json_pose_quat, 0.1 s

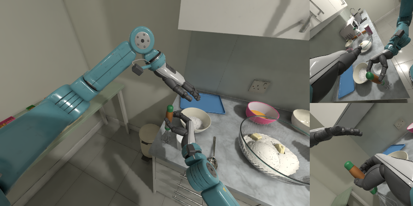R 464 27 182, 50 87 -2, 87 -50 2, 22, tips 17 32 123, 21 70 126, 5 70 126. L 475 29 268, -5 2 -100, -17 99 3, 29, tips 60 -101 76, 26 -140 100, 4 -149 106. Base. Head 12 41. Camera 121 17 558, 74 15 -66, 20 -98 0
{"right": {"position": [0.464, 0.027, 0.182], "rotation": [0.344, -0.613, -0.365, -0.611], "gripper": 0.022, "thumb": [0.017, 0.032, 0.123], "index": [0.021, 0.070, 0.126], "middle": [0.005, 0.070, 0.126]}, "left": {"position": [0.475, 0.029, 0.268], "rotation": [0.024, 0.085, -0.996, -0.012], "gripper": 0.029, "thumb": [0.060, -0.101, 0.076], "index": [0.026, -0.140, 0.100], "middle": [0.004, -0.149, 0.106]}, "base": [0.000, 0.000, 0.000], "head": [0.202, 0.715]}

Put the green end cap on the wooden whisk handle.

{"right": {"position": [0.465, 0.027, 0.181], "rotation": [0.343, -0.614, -0.365, -0.610], "gripper": 0.008, "thumb": [0.016, 0.058, 0.112], "index": [0.020, 0.053, 0.121], "middle": [0.005, 0.060, 0.123]}, "left": {"position": [0.476, 0.029, 0.268], "gripper": 0.000, "thumb": [0.053, -0.079, 0.088], "index": [0.017, -0.083, 0.127], "middle": [0.004, -0.080, 0.117]}}
